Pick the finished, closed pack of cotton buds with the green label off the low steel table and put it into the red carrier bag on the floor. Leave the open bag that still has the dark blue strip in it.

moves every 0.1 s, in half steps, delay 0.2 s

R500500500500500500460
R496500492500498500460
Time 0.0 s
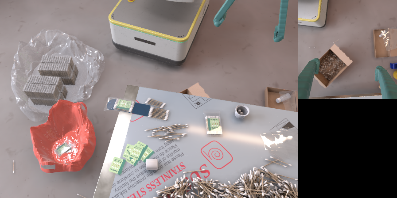C558 R590672432500600500593500463190e546499533

R492502481500498500460
R484504462500496500500
R476506443500492500460
R468510427500490500460
R463514415499490502460
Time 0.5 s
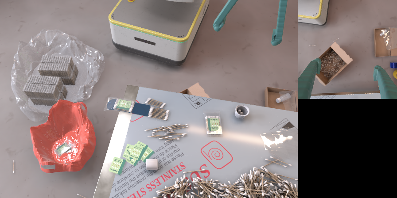C558 R587673424500600501594500467172e546502527

R460516408497490500460
R460516405497488500460
R460516405497488500460
R460518408497488500460
R460520408496488502460
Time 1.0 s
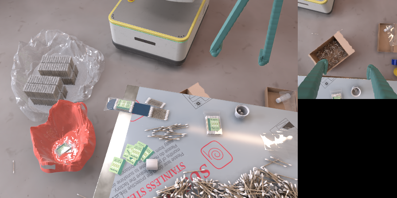C558 R577677400501600502597500477127e544512508

R462524409496488502460
R462528409496488502463
R462530409497488500500
R462534412497488500500
R463542415496488502500
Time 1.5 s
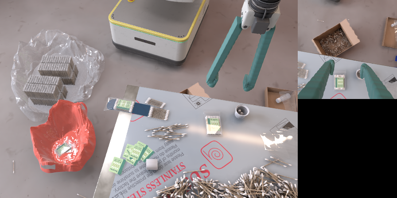C558 R566683375500600502599500488082e541526488

R470548425496490502500
R476552440496492499500
R485546460496494499500
R490532480496494502500
R496518492
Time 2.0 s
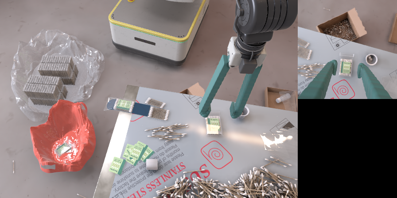C558 R559696357501600502600499497072e538540473

R498508499
hold
hold
R500502500
R498512499
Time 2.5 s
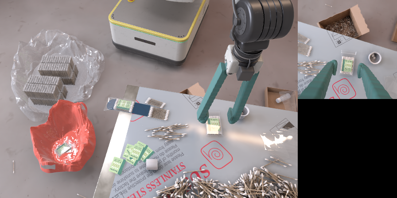C558 R558698356500600500600500498072e539541472

R497524498
R498538496
R500546497
R498544499
R499534502
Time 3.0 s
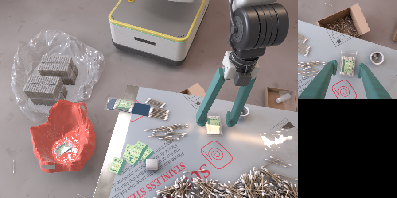C558 R558706356500600500600500498072e539544469

R500524500
R500514500
hold
R500502500
hold
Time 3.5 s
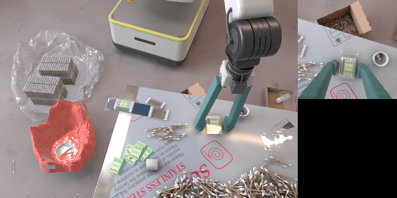C558 R558712356500600500600500498072e539546468

R500502500500500500470
hold
hold
hold
hold
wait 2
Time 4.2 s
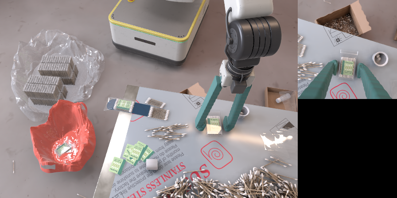C558 R558712356500600500600500499057e539546468

hold
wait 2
R500502500
R498494499
R497484500
R497462500
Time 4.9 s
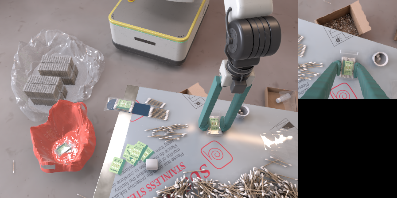C558 R558712356500600500600500499043e539546468

R497446500
R492440501
R488442503
R485454503
R486472502
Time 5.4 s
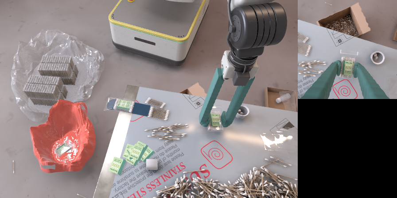C558 R556700356500600500600500499043e537540472

R492488501
R497494500
hold
hold
R488498503
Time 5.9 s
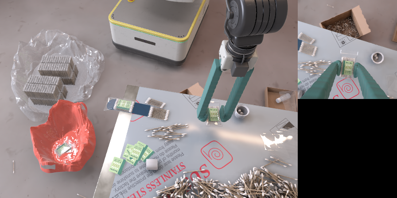C558 R554695356500600500600500498043e536539473

R471498505
R448496508
R431496510
R408494514
R394496516
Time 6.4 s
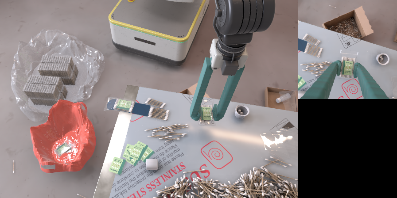C558 R544694358500600500600500498043e531537475

R387496518
R388496516
R388494516
R388498516
R388498516
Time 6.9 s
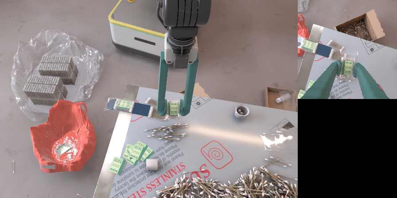C558 R512693362501600500600499499043e515532478

R388500516
R387500518
R387502518
R388504516
R389508515
